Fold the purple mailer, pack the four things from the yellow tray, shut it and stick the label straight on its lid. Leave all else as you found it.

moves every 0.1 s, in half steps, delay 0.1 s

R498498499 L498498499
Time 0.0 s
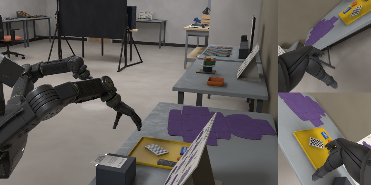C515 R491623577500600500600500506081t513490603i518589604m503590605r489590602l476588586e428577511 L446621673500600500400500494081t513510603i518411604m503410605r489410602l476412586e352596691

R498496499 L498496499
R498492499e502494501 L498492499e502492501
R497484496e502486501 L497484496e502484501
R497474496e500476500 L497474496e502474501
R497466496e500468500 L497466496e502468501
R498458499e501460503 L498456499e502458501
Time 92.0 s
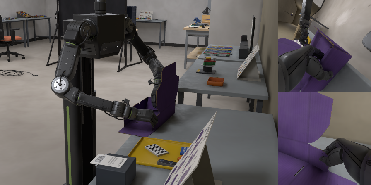C515 R523641647553571547585460465000t515535603i518546606m503541604r490538601l476540591e410601646 L530644720525596486546501589041t514487604i517433605m503434605r490436602l477434591e516588817

Rt496531480i496471483 Lt499486498i500507499m500505499r500503500l500503500
Lt499485498i500507500
Lt500484497i500508499m500503500r500502500l500502500
Lt500482496i500509499m500503500r500503500l500503500
Lt500481496i500509498m500504500
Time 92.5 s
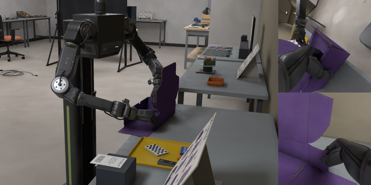C515 R523641646553571547585460465000t514535603i518546606m503541604r490538601l476540591e410601646 L530644721529595489547496588033t513484604i518437605m503440604r490440602l477438591e516589816

Lt500480495i500509498r500503500l500503500
Lt500478494i500509498m500504499l500503500
Lt500478493i500508498m500503499r500502500
Lt500477493i500508498m500503499r500502500l500502500
Rt496531481i496470482r500499500 Lt500477493i499508498m500503500r500502500l500502500
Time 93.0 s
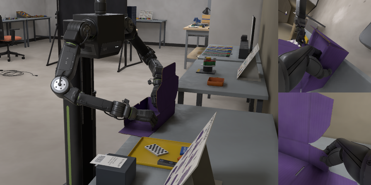C515 R523641646553571547585460465000t514535603i518546606m503541604r490537601l476540591e410601646 L531644721529595489547496588022t514479604i518444604m503445603r490444602l477443591e516589816

Lt500477493i499509498m500503500r500502500
L499498497496500503500t500476492i499509498m500503500r500502500l500502500
L502498501492500502500t500475491i500510498m500503499
L503500504489500503500t500474490i500510497
L503500506489502503500i500512496m500504498
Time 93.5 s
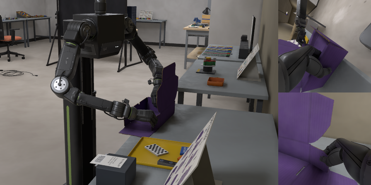C515 R523641646553571547585460464000t514535603i518546606m503541604r490537601l476540591e410600646 L531644721529595488547497588018t515476604i517445605m503447604r490447602l477445591e516588817

L505500507489502503500t500474489m500505498
L507500508489502503500i499514495m501506497
L507500508487500502500t500472487i499517494m501510496r500503500l500503500
L506500510487500502500i499518494
L504498509t501472487i500519493m500511496
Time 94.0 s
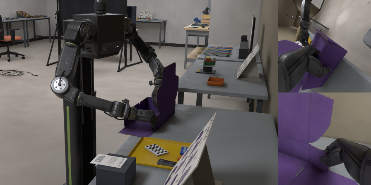C515 R523641646553571547585460464000t514535603i518546606m503541604r490537601l476540591e410601646 L532644722526594480548505588015t514473603i517444605m504446604r490447602l477446591e516586820

L502496505t502471486i500519493m500511496r500505498
L501494503t502471486i499518493m500511496r500506498l500501500
L500494500t502471485i498518493m501511495l500502500
L499494497t502472485m501510496l500503500
Lt503471484i499516493m501511495r501504499
